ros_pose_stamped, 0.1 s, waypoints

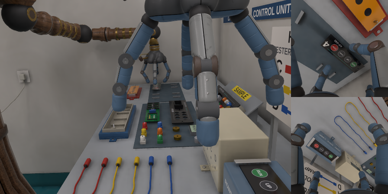R 712 -392 253, 0 0 -100, 0 100 0, 195, tips 0 -110 179, 109 0 179, 0 109 179, -109 0 179. L 604 679 53, 0 0 -100, -100 0 0, 80, tips 0 50 179, 146 0 157, 0 -49 179, -146 0 157. Base. Camera 676 -718 351, -10 96 -28, 99 8 -7
right_pose: {position: {x: 0.7120, y: -0.3924, z: 0.2529}, orientation: {x: 0.000, y: -1.000, z: 0.000, w: 0.001}}
right_gripper: {position: 0.1954}
right_thumb: {thumb_x: 0.0000, thumb_y: -0.1096, thumb_z: 0.1789}
right_index: {index_x: 0.1094, index_y: 0.0000, index_z: 0.1790}
right_middle: {middle_x: 0.0000, middle_y: 0.1094, middle_z: 0.1790}
right_ring: {ring_x: -0.1094, ring_y: 0.0000, ring_z: 0.1790}
left_pose: {position: {x: 0.6037, y: 0.6787, z: 0.0526}, orientation: {x: -0.707, y: 0.707, z: 0.001, w: 0.001}}
left_gripper: {position: 0.0797}
left_thumb: {thumb_x: 0.0000, thumb_y: 0.0498, thumb_z: 0.1788}
left_index: {index_x: 0.1463, index_y: 0.0000, index_z: 0.1571}
left_middle: {middle_x: 0.0003, middle_y: -0.0494, middle_z: 0.1792}
left_ring: {ring_x: -0.1462, ring_y: 0.0000, ring_z: 0.1574}
base: {forward: 0.0000, left: 0.0000, turn_left: 0.000}

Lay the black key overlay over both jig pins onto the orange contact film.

right_pose: {position: {x: 0.7118, y: -0.3924, z: 0.2532}, orientation: {x: 0.000, y: -1.000, z: 0.000, w: 0.000}}
left_pose: {position: {x: 0.6042, y: 0.6801, z: 0.0254}, orientation: {x: -0.706, y: 0.708, z: 0.001, w: 0.002}}
left_gripper: {position: 0.0414}
left_thumb: {thumb_x: 0.0000, thumb_y: 0.0299, thumb_z: 0.1789}
left_index: {index_x: 0.1460, index_y: 0.0000, index_z: 0.1571}
left_middle: {middle_x: 0.0003, middle_y: -0.0286, middle_z: 0.1784}
left_ring: {ring_x: -0.1459, ring_y: 0.0000, ring_z: 0.1570}
base: {forward: 0.0001, left: -0.0002, turn_left: 0.000}
